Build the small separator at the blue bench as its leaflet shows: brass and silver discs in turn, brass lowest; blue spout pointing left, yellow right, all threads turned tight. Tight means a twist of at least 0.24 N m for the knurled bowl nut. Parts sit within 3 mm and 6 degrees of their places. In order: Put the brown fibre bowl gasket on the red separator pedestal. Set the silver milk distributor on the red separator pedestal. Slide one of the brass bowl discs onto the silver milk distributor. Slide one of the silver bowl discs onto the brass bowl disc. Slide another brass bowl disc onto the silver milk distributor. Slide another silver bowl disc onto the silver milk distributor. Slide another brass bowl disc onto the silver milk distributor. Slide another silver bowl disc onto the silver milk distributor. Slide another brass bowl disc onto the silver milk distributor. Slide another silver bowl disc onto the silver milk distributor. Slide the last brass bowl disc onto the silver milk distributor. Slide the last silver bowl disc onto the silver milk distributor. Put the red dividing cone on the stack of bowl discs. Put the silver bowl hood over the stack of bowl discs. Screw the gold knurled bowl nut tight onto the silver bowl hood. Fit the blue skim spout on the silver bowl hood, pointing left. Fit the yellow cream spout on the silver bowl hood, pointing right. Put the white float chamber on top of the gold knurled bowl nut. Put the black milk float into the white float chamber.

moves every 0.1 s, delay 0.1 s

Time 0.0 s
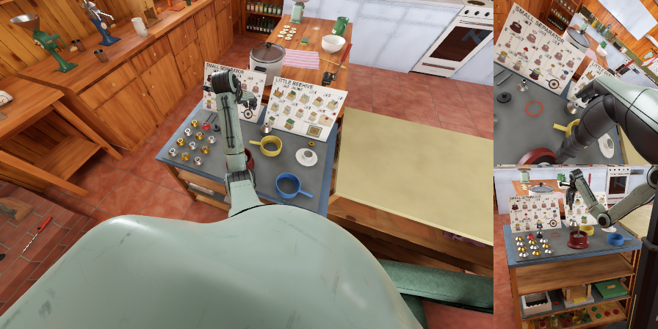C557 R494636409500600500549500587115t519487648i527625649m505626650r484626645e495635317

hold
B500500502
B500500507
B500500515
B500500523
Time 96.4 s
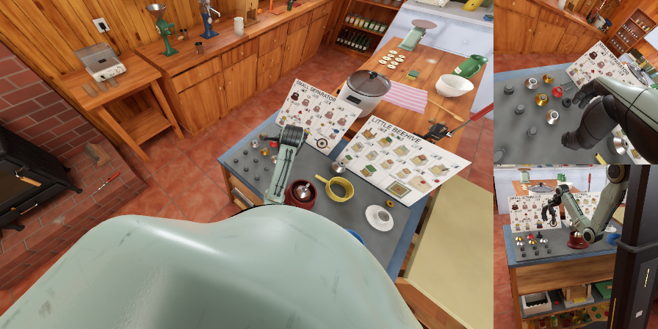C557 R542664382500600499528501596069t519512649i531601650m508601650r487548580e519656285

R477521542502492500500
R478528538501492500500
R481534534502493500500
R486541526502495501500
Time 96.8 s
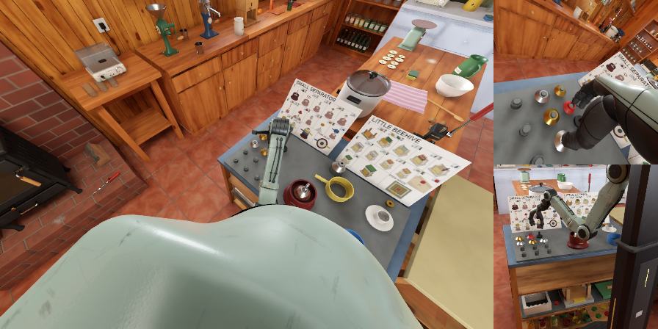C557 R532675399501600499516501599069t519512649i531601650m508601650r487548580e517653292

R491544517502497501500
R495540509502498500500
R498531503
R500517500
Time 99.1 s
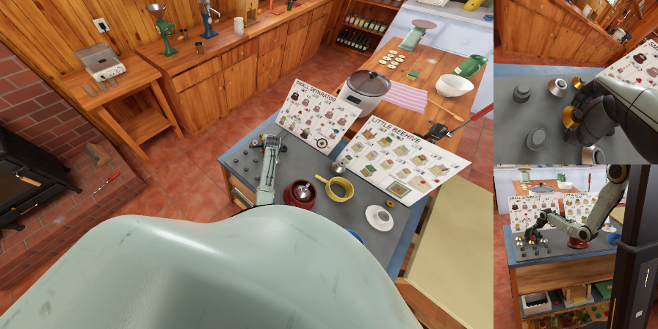C557 R530704404500600500513500599053t519519649i531591650m508591650r487548580e516655289

Rt501510499i500498500m500496499r500500496
Rt501511499m500496499
R500498500i500496500m500495499r500500496
R500487500t500509499i499495499m500494499r500500497
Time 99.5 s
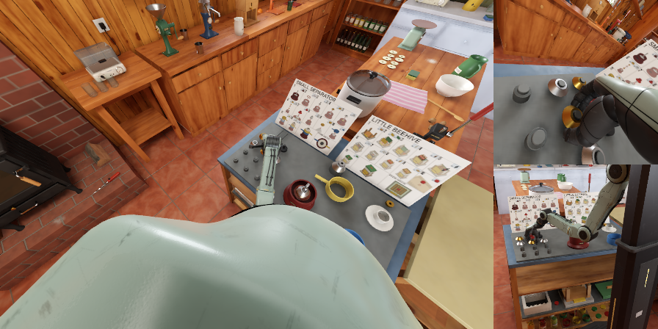C557 R530704404500600500513500599051t520521649i531592650m508591650r487548576e516655289

R501475499r500500497
R503463495500501500500r500500497
R506456489499502500500r500501497
R510455481499504500500
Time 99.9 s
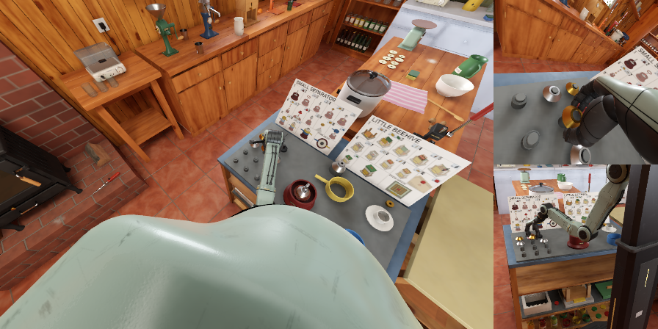C557 R531689402500600501515499599051t520521649i530591650m508590650r487549572e516654289

R515458473499505500500r500501497
R519465466499506500500
R521471462499508500500r500501497
R523477458499509500500
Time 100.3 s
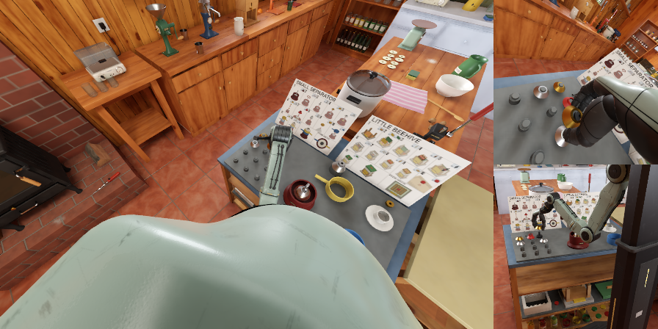C557 R539672388500600501524499597051t520521649i530591650m508590650r487550569e518657284

R524481456499508500500
R525486455498508500500r500502499
R526489454498509500500
R526491454499510500500
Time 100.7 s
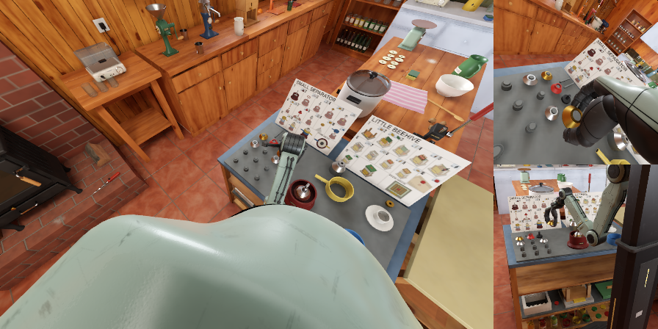C557 R550665368500600501537499593051t520521649i530591650m508590650r486552567e519660274

R526493453499510500500
R526495453498509500500
R526497453498509500500
R525499455499509500500
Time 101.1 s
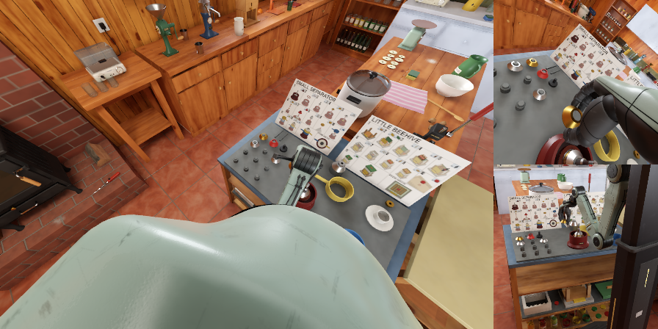C557 R560663351500600501548499588051t520521649i530591650m508590650r486552567e518662266

R524500457499509500500
R520500464499507500500
R515500473499505500500
R509501485
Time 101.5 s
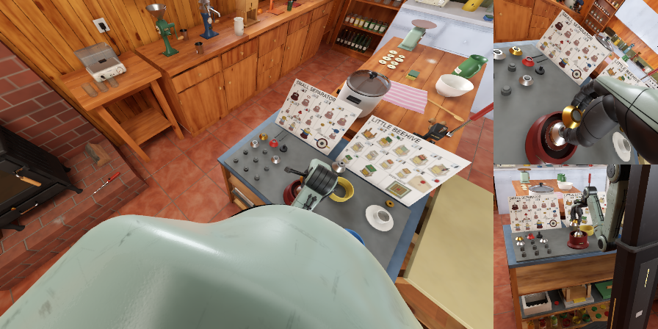C557 R569662334500600502558499582051t520521649i530591650m508590650r486552567e516663257

R503501495
R500500500499501499500
hold
R500500500499500500500
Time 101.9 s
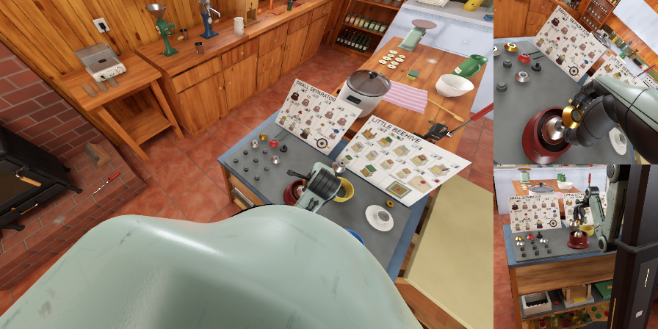C557 R571662331500600501560499580051t520521649i530591650m508590650r486552567e515663255

hold
hold
R500509499
R500519499499500499500
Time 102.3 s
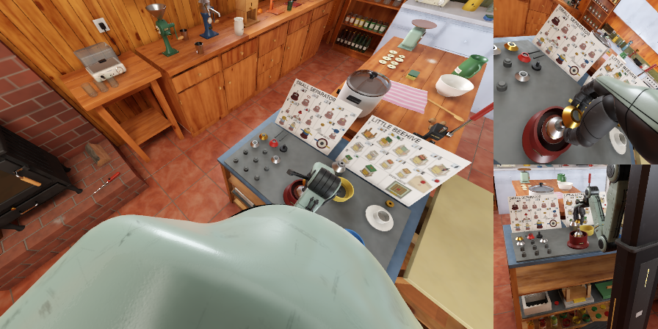C557 R571663331500600500559500580051t520521649i530591650m508590650r486552567e516663256

R500528499
R500532500
R500531500
R500526500
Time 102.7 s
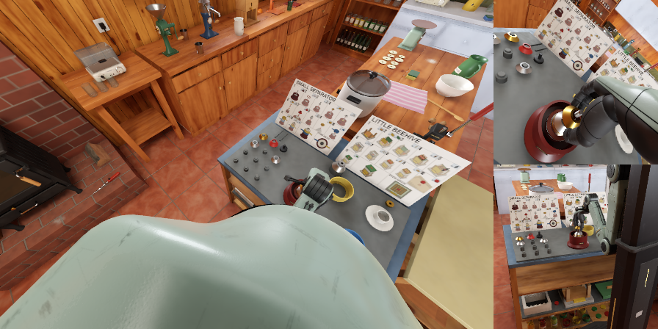C557 R571677331501600499559501580051t520521649i530591650m508590650r486552567e509664248

R500520500
R499516500
R500509500
R500503500
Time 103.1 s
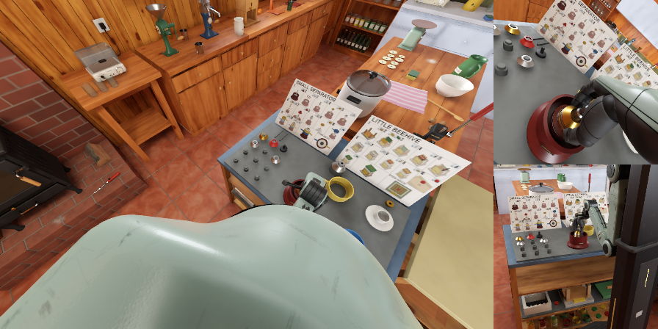C557 R571684331501600499559500580051t520521649i530591650m508590650r486552567e507664245

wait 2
Rt500507499i500497500m500496499
Rt500502500i500499500m500499500
Rt500499500i500501500m500501500
hold
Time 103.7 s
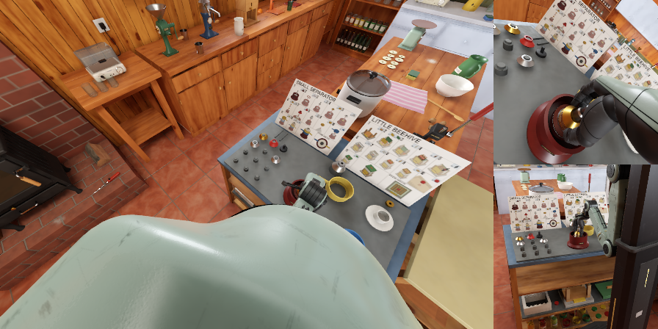C557 R571684331501600499559500580051t520521649i531591650m508591650r486552567e506664245

Rt500499500i500501500m500501500
Rt500499500i500501500m500501500
Rt500497500i500503500m500503500
Rt500494500i500507500m500507500r500498503
Rt500493500i500507500m500508500r500497507
Rt500495500r500497508
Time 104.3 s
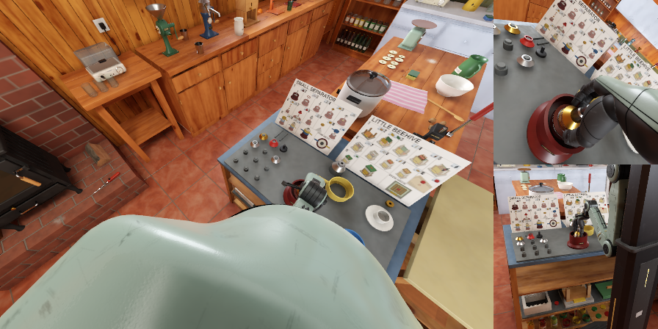C557 R571684331501600499559500580062t519515649i531597650m508596650r487551569e506664245

Rt500498500r500498508
Rr500499506
hold
R500499500
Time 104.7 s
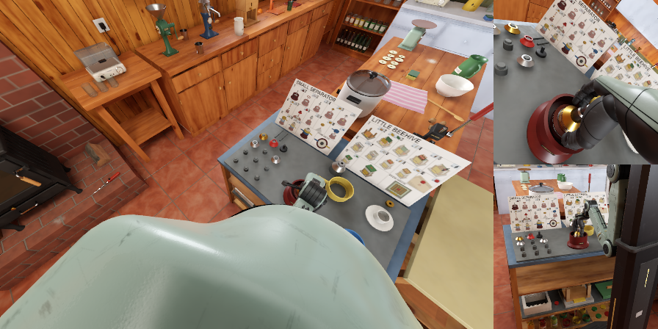C557 R571684331501600499559500580069t519512649i531600650m508601650r487548578e506664245

R500497500
R500489500
R500478500
R498466503
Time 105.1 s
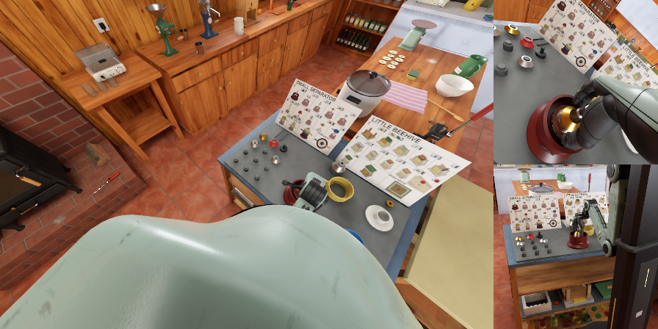C557 R571680331501600499559500580069t519512649i531600650m508601650r487548579e508664247

R496459509500499500500
R491462521500497500500
R486470534500496501500
R483482542499495501500
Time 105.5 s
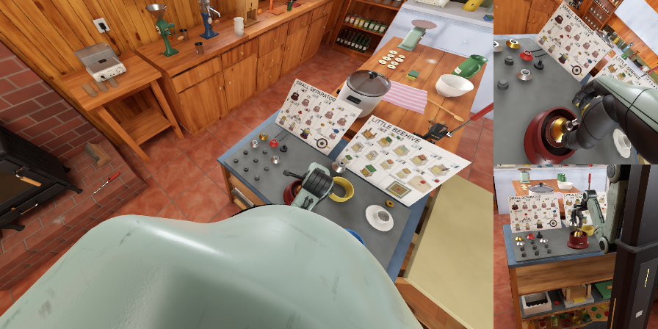C557 R568664338502600500557499582069t519512649i531600650m508601650r487548579e517663259

R481492545500494501500
R480498546500494500500
R480502545501494500500
R480506545501494501500
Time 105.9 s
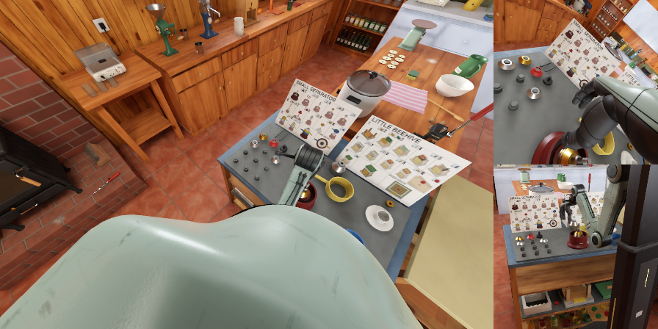C557 R559661357501600499550500587069t519512649i531600650m508601650r487548579e520660272

R480510545501494501500
R481516543501494500500
R483523540502495500500
R485530535502496501500
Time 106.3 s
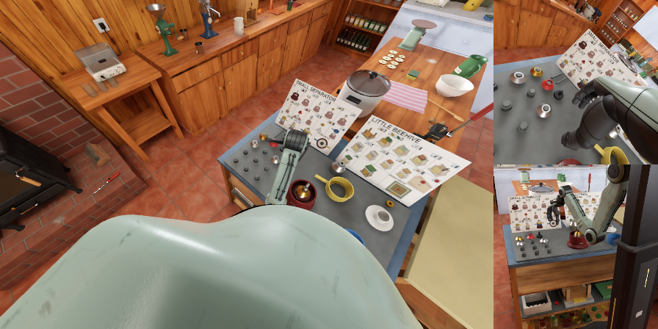C557 R550667377501600499542501591069t519512649i531600650m508601650r487548579e519657281

R488537529502496501500
R491542521
R494544513501499500500
R497538506501499500500
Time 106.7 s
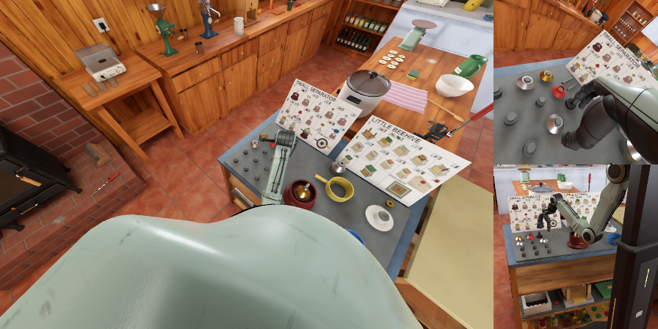C557 R545681388500600499538501593069t519512649i531600650m508601650r487548579e518657282

R500528502
R501516499
hold
hold
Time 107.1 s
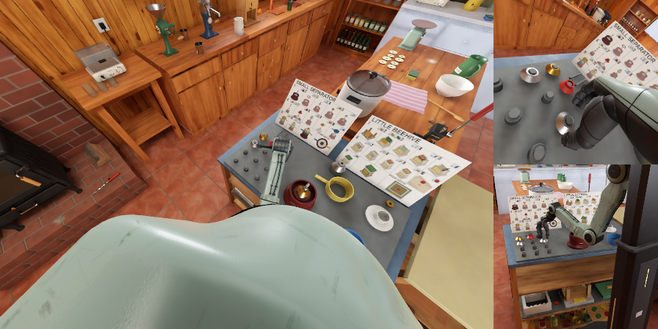C557 R544693390500600499537501593069t519512649i531600650m508601650r487548579e517658280

hold
R502511500t500502500i500498500m500498500
R502521501i500499500m500499500
R501524501t500506500i500497500m500497500r500500499
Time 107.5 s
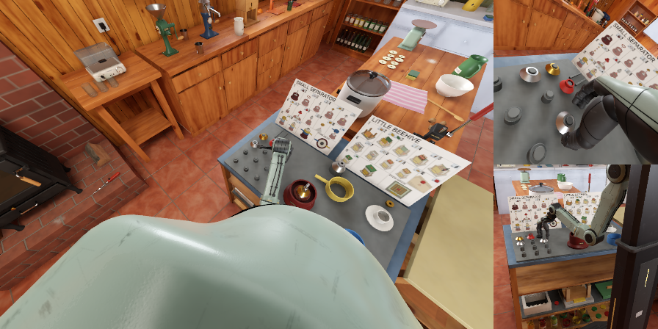C557 R545697390500600500537500593068t519513649i531599650m508600650r487548579e517658279

R501521500t500502500r500500501
R500513499t500503500r500501500
Rt500499500r500500501
hold
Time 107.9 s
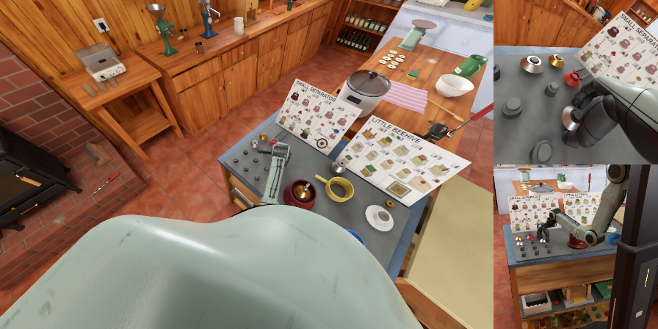C557 R545704390500600500537501593062t519516649i531597650m508598650r487548579e517659278

hold
Rt500501500i500498500m500498500
Rt500505500i500495500m500495500
Ri500495500m500495500
Rt500504500i500495500m500494500
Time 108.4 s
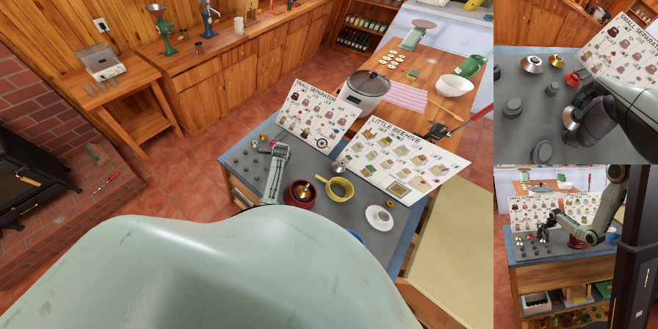C557 R545704390500600500537500593057t520518649i531594650m508595650r487548580e517659278

Rt500504500i500495500m500494500
Rt500499500i500499500m500499500
Rt500504499i500499500m500499499r500500499
Rt500509499i500498500m500498499r500500497
R500498500t501510499m500497499r500500496
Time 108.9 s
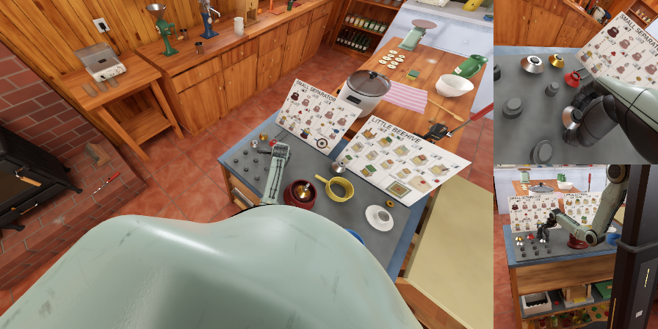C557 R545704390500600500537500593053t519519649i531591650m508592650r487548579e517659278

R500489500t501510499i499495499m500495499
R501477499i499494499m500494499r500500496
R502466497
R503458493500501500500r500500497
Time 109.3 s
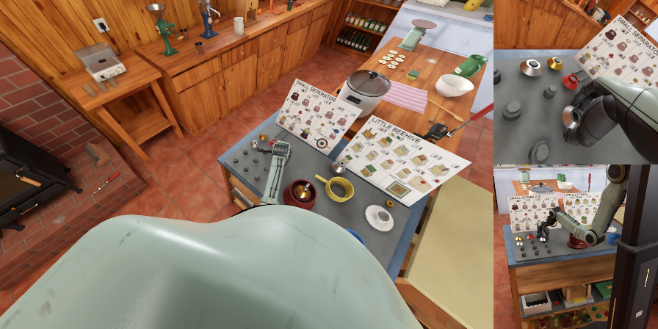C557 R545697389500600500537500593051t520520649i531591650m508591650r487548575e517658278

R506455486500502500500r500501497
R509457479500503500500
R512462472499503500500r500501497
R514467466499504500500
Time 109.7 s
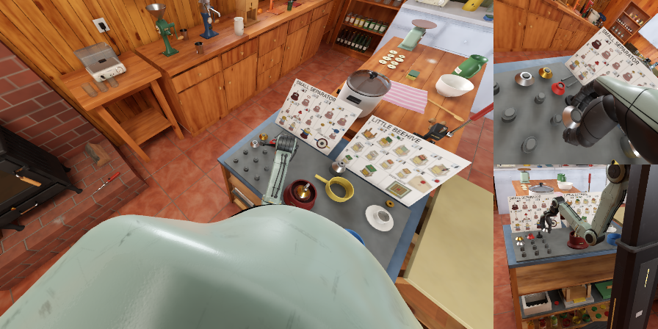C557 R549678382500600501540499592051t520520649i531591650m508591650r487549571e518659277

R516473462499505500500t500509499r500501497
R518479459499505501500
R518484456499505501500
R519487455499506500500r500502499
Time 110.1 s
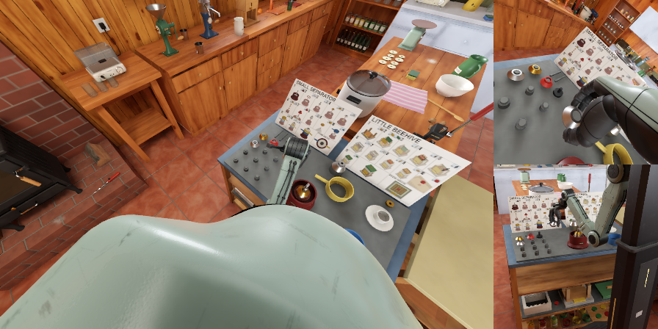C557 R556667365500600502547499588051t520520649i531591650m508591650r487550568e519661270

R520491455498506500500
R519494455498506500500
R518496456499506500500
R518498458499505500500
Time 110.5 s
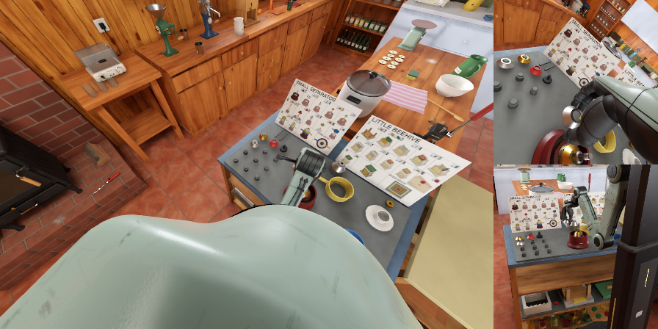C557 R564663345500600501555499584051t520520649i531591650m508591650r487552567e517662260

R515499465499504500500
R511500474499504500500
R506501485
hold
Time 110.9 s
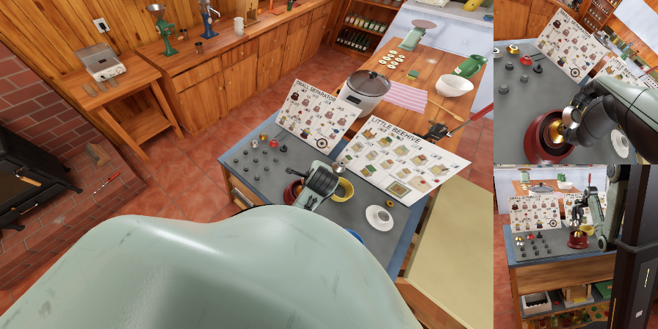C557 R570662332500600501559499580051t520520649i531591650m508591650r487552567e515663255

hold
hold
R501508500499500500500
R501518500498500500500
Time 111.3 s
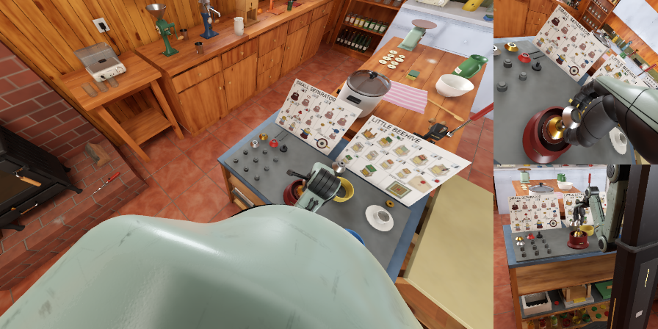C557 R570662331500600500560500580051t520520649i531591650m508591650r487552567e515663255

R500526500
R500531500
R500529500
R500524500
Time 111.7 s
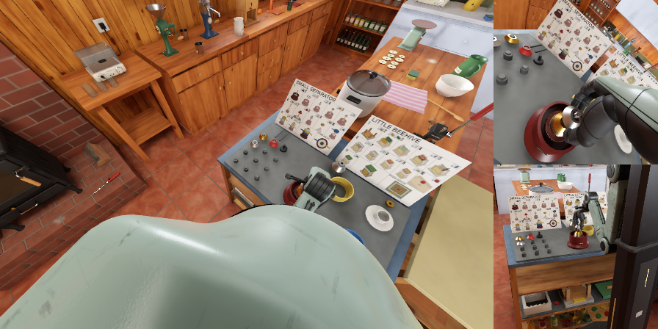C557 R571675331500600498560502580051t520520649i531591650m508591650r487552567e510664249

R500520500
R500516500
R500509500
hold
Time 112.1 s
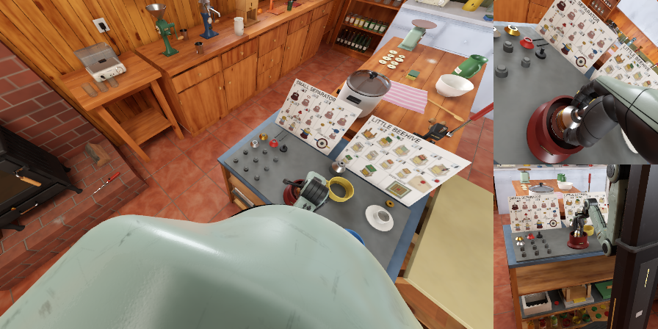C557 R571683331500600498560501580051t520520649i531591650m508591650r487552567e507664246

hold
Rt500507499i500496499m500496499
Rt500502500i500499500m500499500
Rt500499500i500501500m500501500
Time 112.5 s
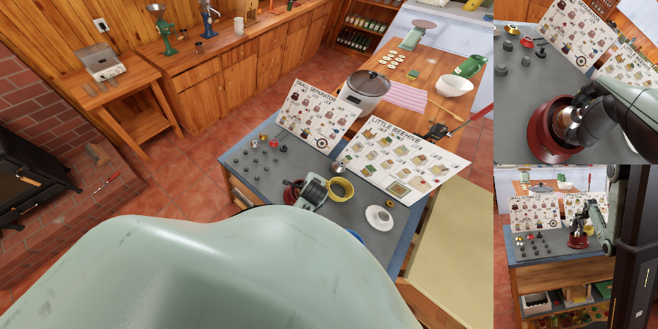C557 R571683331500600499560501580052t520520649i531591650m508591650r487552567e507664246

hold
Rt500499500i500501500m500501500
Ri500501500m500501500
Rt500497500i500503500m500503500
Rt500494500i500507500m500507500r500498503
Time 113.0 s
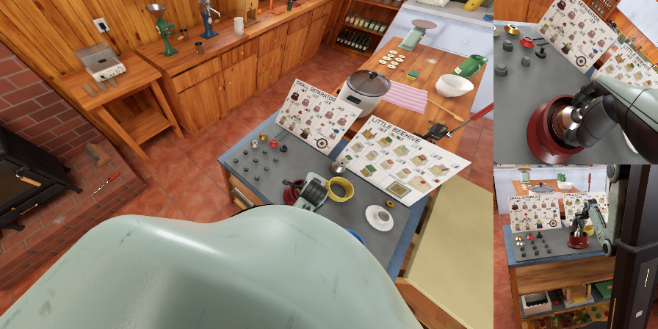C557 R571683331500600499560501580055t519518649i531592650m508593650r487552567e507664246

Rt500494500i500507500m500507500r500497507
Rr500497508
Rr500498508
Rr500499506
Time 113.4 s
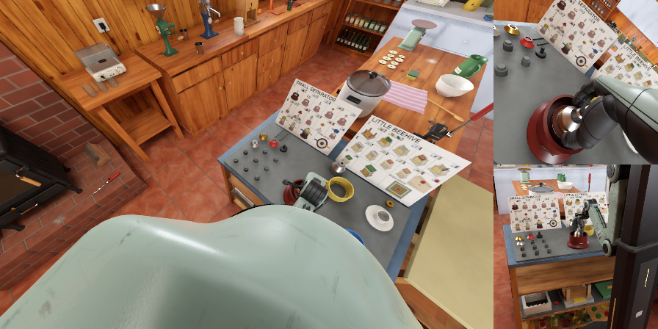C557 R571683331500600499560501580068t519512649i531599650m508600650r487549574e507664246

hold
hold
R500497500
R500487500
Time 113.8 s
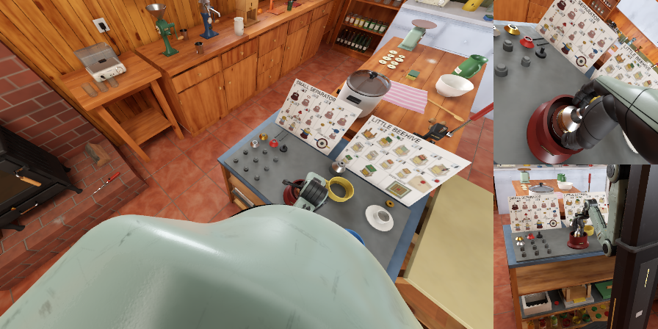C557 R571683331500600499560501580069t519512649i531600650m508600650r487548579e507664246

R499476501
R497466508500499500500
R493460517500498501500
R488466530500497501500
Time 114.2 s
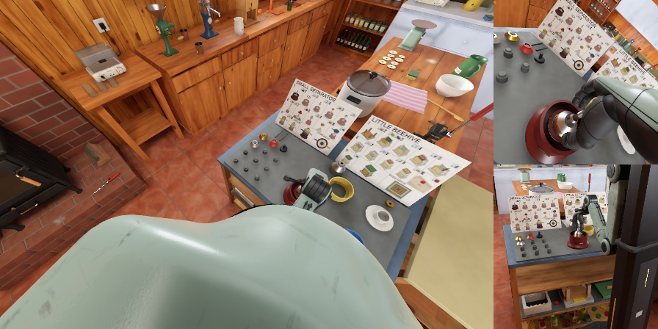C557 R570671334500600499559500581069t519512649i531600650m508600650r487548579e514663254

R484477541500495500500
R481485547500495500500
R480491548500495500500
R480496549500494501500
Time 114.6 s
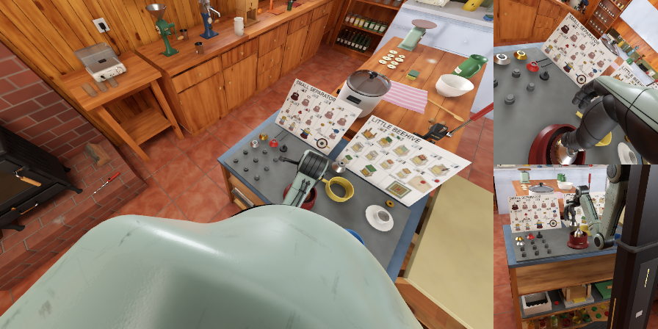C557 R562661352500600499553501585069t519512649i531600650m508600650r487548579e520661269

R480498549501494501500
R480500549501494500500
R481501549501494500500
R481502549501495500500
